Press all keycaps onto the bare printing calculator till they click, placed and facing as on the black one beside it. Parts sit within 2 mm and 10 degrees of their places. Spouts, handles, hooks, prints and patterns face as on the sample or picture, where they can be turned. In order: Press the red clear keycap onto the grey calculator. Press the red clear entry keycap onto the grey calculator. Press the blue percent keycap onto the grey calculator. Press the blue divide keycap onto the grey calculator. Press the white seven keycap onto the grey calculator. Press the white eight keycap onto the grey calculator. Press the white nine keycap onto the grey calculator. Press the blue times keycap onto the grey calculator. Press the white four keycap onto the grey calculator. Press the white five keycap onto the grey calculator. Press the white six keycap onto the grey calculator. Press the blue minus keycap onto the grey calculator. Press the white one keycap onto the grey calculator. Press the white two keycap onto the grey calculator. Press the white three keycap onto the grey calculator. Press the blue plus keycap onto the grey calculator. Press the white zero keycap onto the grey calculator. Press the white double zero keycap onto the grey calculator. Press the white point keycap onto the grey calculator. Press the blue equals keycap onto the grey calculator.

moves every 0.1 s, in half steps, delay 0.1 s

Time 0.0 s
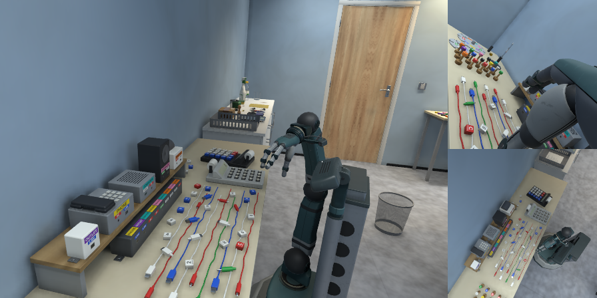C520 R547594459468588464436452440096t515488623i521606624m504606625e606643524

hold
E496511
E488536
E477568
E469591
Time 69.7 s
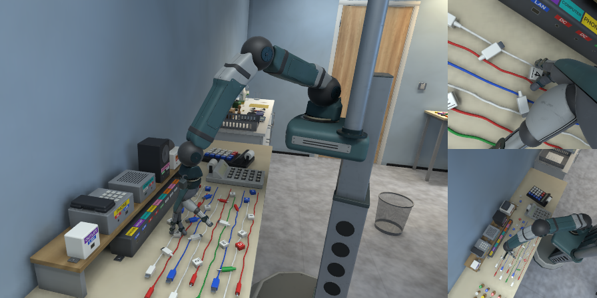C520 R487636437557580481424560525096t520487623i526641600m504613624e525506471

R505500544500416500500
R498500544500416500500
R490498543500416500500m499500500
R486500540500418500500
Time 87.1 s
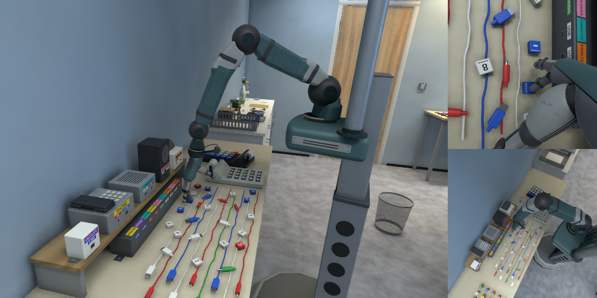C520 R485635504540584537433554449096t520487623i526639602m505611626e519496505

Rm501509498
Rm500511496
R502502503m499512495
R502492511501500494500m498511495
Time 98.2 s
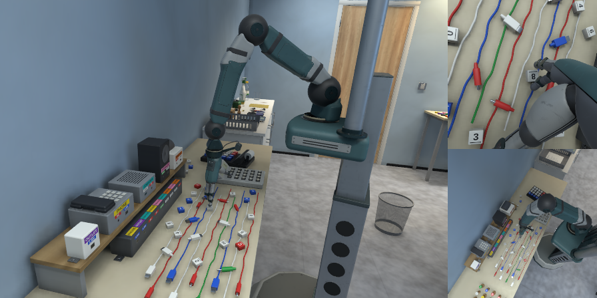C520 R503631500533580550456560433096t520487623i526639602m505614624e524488500

hold
R495506503500496500500
R492514506500492500500
R493520504500494500500
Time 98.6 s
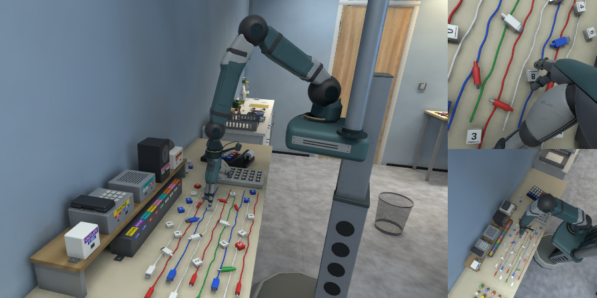C520 R503633500531580551458560432096t520487623i526639602m505614624e523490500

R497524502500496500500
R498518501500494500500
R494506502500488500500
R484500506500466500500
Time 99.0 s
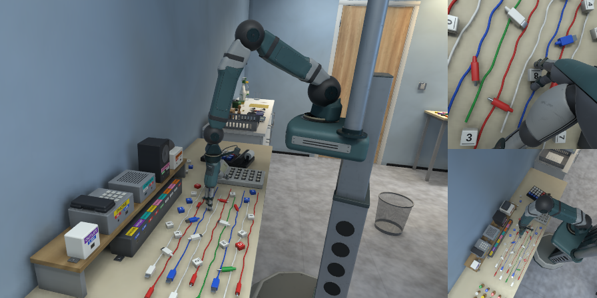C520 R501636501529580553462560430096t520487623i526639602m505614624e521493500

R473500511500444500500
R465500509500428500500
R459500503500418500500
R456500496500412500500
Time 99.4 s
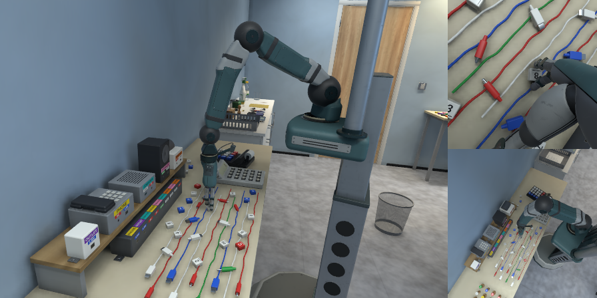C520 R493636503500580560501560420096t520487623i526639602m505614624e520494499

R456500491500412500500
R458500484500410500500
R463500477500410500500
R467500469498408501500m499500500
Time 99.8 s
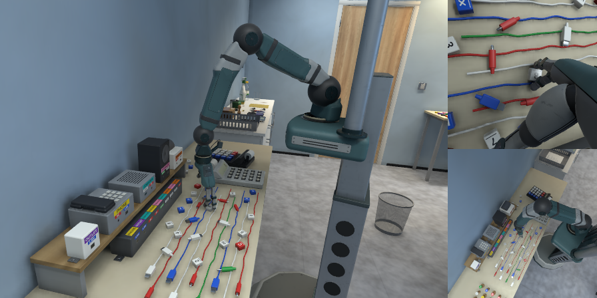C520 R483636499463580547550560437096t520487623i526639602m505614624e520496497

R471500464498408501500
R477500462500412500500
R484500465500422500500
R492500474500446500500
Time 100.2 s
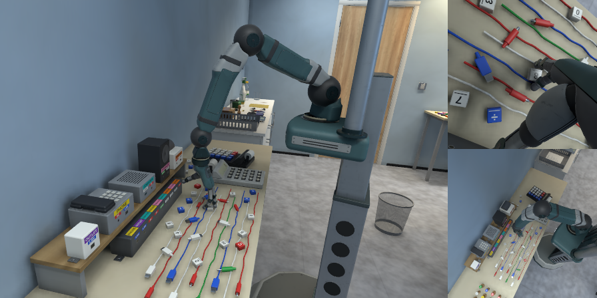C520 R477636490442580516577560479096t520487623i526639602m504614624e520497493

R497500485500470500500
R498500494498486501500
hold
R501498502500500500500
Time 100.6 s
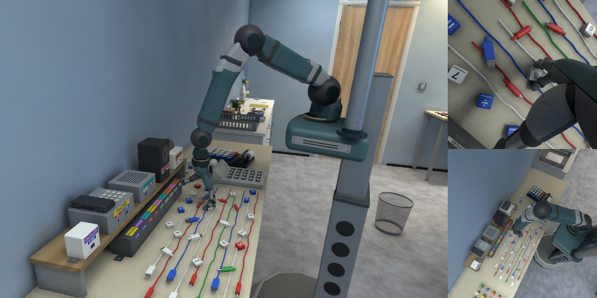C520 R476636487440580507579560491096t520487623i526639602m504614624e520497492

Rm501500500
R501500502500504500500
R502496506500514500500
R503488515500524500500
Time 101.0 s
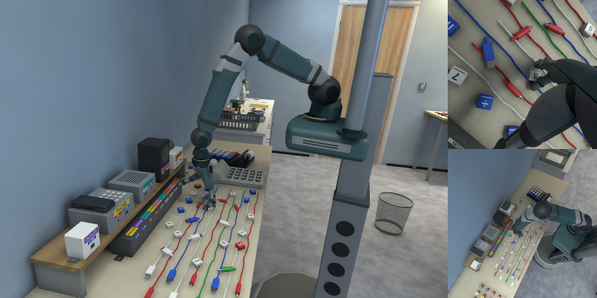C520 R477636488441580510579560487096t520487623i526639602m504614624e521496493

R512466526500524500500
R523450538500520500500
R546462566500522500500
R565486594500528500500
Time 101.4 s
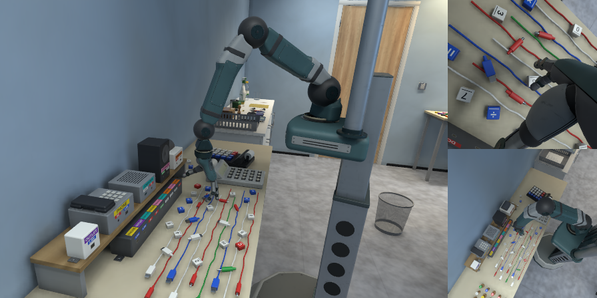C520 R482628497443580520576560474096t520487623i526639602m504614624e524488498

R576500610500536500500
R579500611500538500500
R569500593500534500500
R554502570500528500500
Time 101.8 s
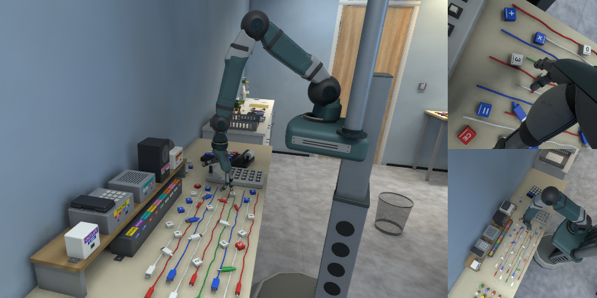C520 R498628520449580533566561456096t520487623i526639602m504614624e526483512

R531512539499518498500
R510520515
R501516502
R500506500500500500500
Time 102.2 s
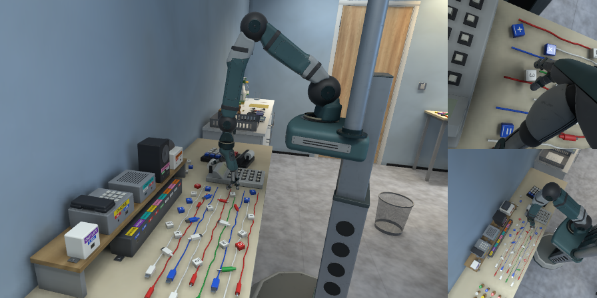C520 R502631526453580537563560451096t520487623i526639602m504614624e525485516

hold
hold
R499508498
R499516498
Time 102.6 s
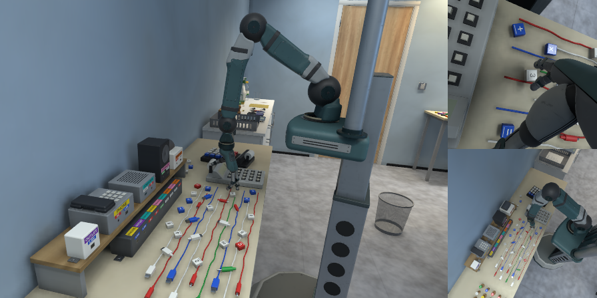C520 R502631526453580537563560451096t520487623i526639602m504614624e525486516

R500522500
R501524502
R503518505500508500500
R506506508500522500500
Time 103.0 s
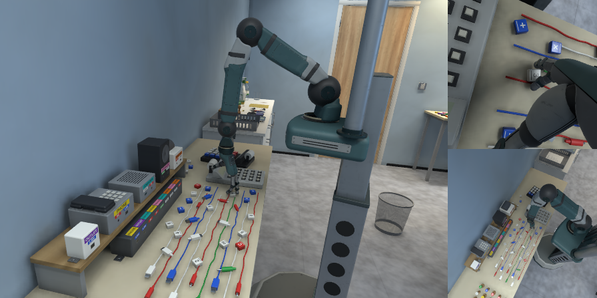C520 R503636526454580538562560449096t520487623i526639602m504614624e522490517

R518500517500550500500
R531500525500576500500m499500500
R540500524500592500500
R545500518500598500500
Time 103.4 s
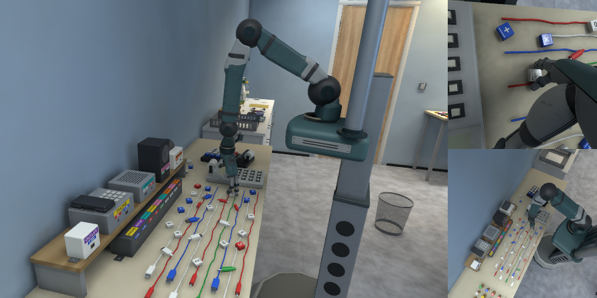C520 R509636531478580556530560426096t520487623i526639602m504613624e522490520

R549500508500600500500
R549500501500598500500
R546500493500592500500m501500500
R540500488500582500500
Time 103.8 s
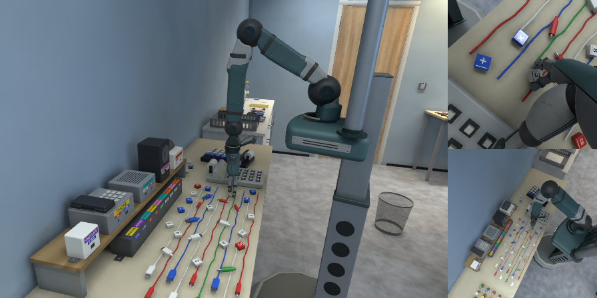C520 R521636531520580557473560425096t520487623i526639602m504613624e523489523

R527500487500558500500
R513500491500532500500
R507500496500514500500
hold
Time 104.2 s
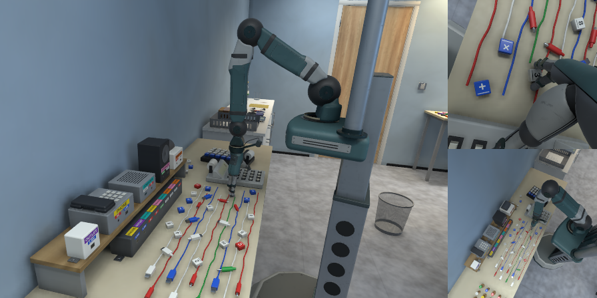C520 R526636529535580549452560436096t520487623i526639602m504613624e523489524

hold
hold
R493492504500486500500
R487484509500476500500
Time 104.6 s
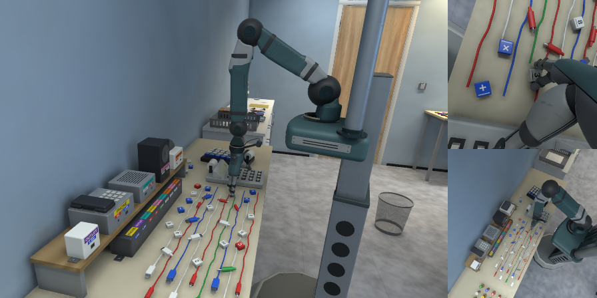C520 R525636529533580550455560434096t520487623i526639602m504613624e524488524

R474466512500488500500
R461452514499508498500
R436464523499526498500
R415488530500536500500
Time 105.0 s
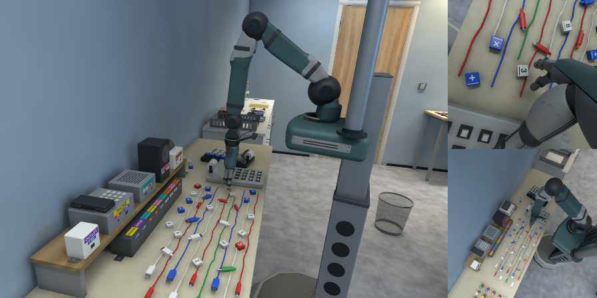C520 R517628533535580549453560435096t520487623i526639602m504613624e528483525

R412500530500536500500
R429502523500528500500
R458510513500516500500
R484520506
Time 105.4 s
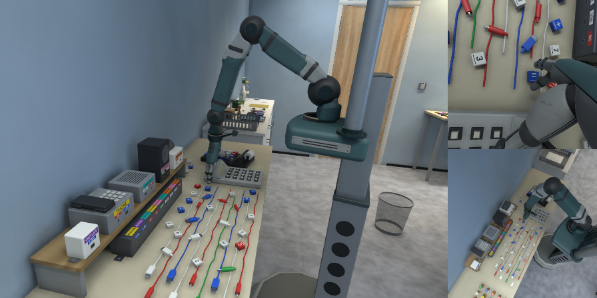C520 R502629537545580540441560446096t520487623i526639602m504613624e525487527

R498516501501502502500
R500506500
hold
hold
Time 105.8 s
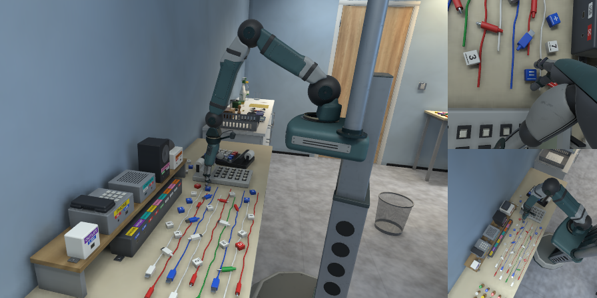C520 R502631538545580540440560447096t520487623i526639602m504613624e524489528

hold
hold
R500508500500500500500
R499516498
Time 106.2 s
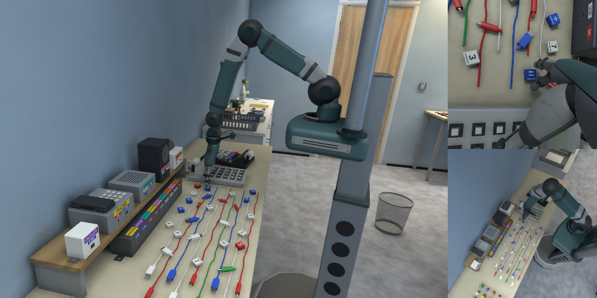C520 R502631538545580540440560447096t520487623i526639602m504613624e524490528

R499524498
R502526499500502500500
R505516497500508500500
R507506493500518500500
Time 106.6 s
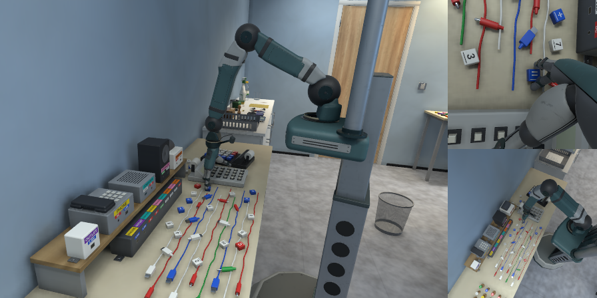C520 R502636537546580539439560448096t520487623i526639602m504613624e522493528

R512500482500540500500
R516500473500564500500
R514500464500578500500
R512500461500584500500
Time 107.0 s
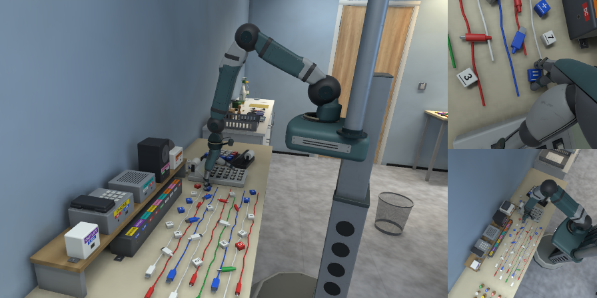C520 R505636531558580517423560477096t520487623i526639602m504613624e522492527

R507500460500584500500
R499500460500582500500
R493500461500578500500
R488500464500572500500
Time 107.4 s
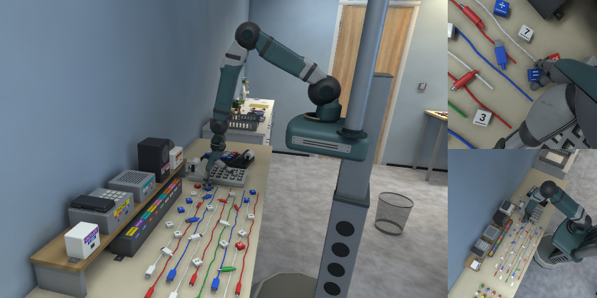C520 R505636521557580481424560525096t520487623i526639602m504613624e522492523

R491500475500552500500m499500500
R494500487500530500500
R497500495500512500500
hold
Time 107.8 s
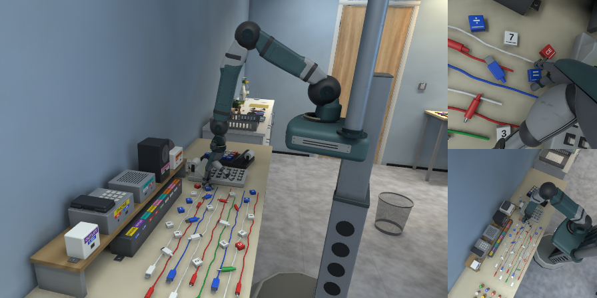C520 R504636517550580467433560544096t520487623i526639602m504613624e521492521

hold
R503496505500488500500m501500500
R505488511500478500500
R502468513500476500500
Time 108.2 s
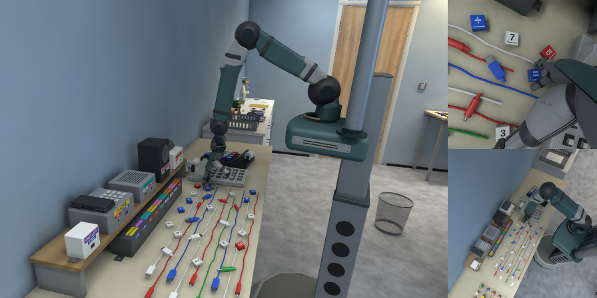C520 R504635518553580471430560539096t520487623i526639602m504613624e522491522

R497450517500476500500
R484462527500464500500
R475484538500450500500
R466498547500440500500
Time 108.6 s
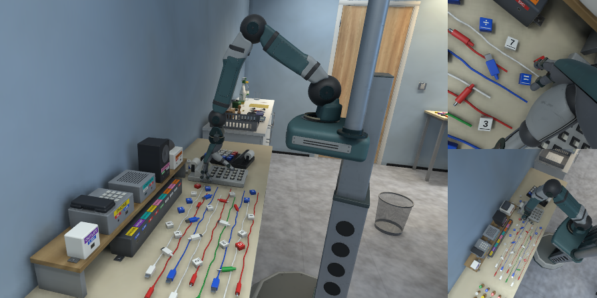C520 R502628524558580486422560519096t520487623i526639602m504613624e525486524

R463500549500438500500
R469500540500448500500
R477502530500462500500
R485512517500478500500
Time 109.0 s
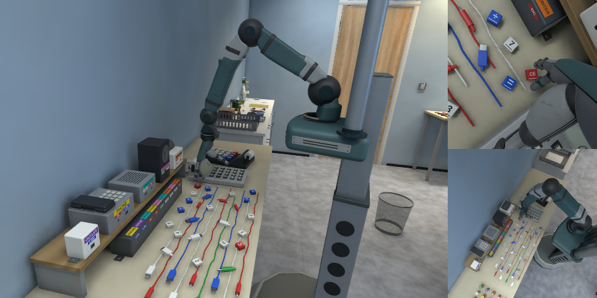C520 R495628533559580509421560489096t520487623i526639602m504613624e524489528

R494520506
R500516500
hold
hold
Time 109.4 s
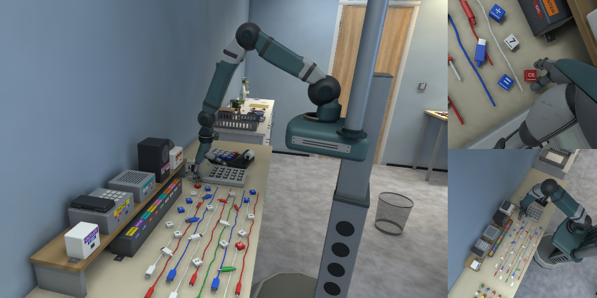C520 R494631534559580511421560486096t520487623i526639602m504613624e522492528

hold
R501508502
R501516502
R500522500
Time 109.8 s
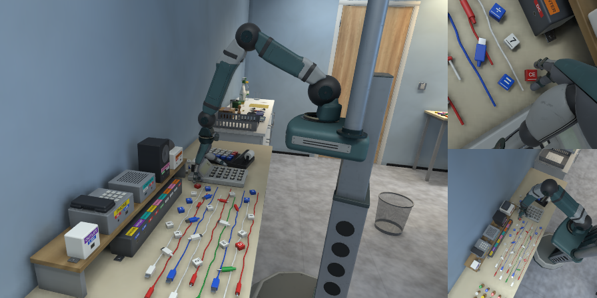C520 R494633534559580511421560486096t520487623i526639602m504613624e522493528

R500524500
R501518497500506500500
R502508492500516500500
R501500480500538500500
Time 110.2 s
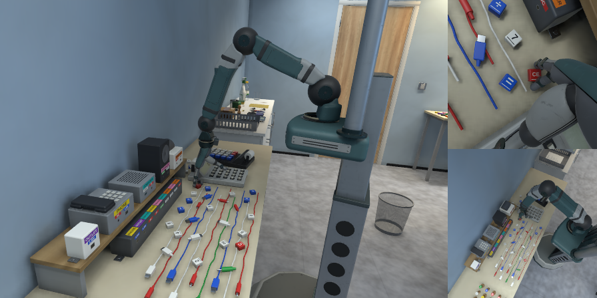C520 R494636533560580508421560490096t520487623i526639602m504613624e520496528

R500498471500560500500m499500500
R494500463500574500500
R491500461500578500500
R486500464500578500500
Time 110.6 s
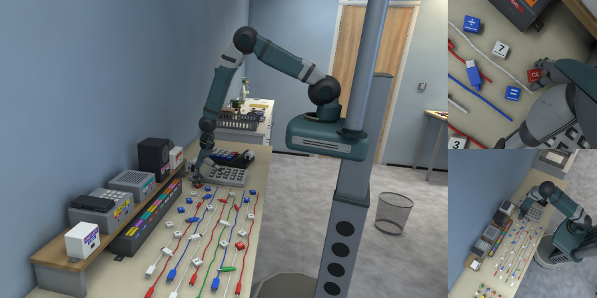C520 R493636525556580478426560529096t520487623i526639602m504613624e520495526

R485500469500572500500m501500500
R487500480500550500500
R492500488500528500500
R495500496
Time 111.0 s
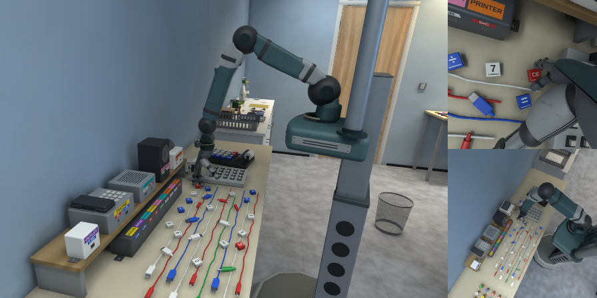C520 R490636519544580458442560555096t520487623i526639602m504613624e520495523

hold
R500500500500500500500
hold
R501500502500498500500m499500500
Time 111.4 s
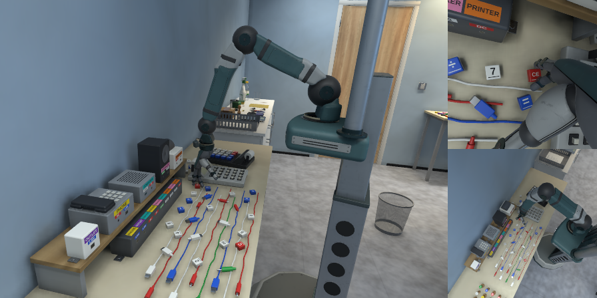C520 R490636519543580458443560556096t520487623i526639602m504613624e520495523

R503498505500488500500
R507492507500480500500
R507468507500484500500
R502438503500492500500m501500500
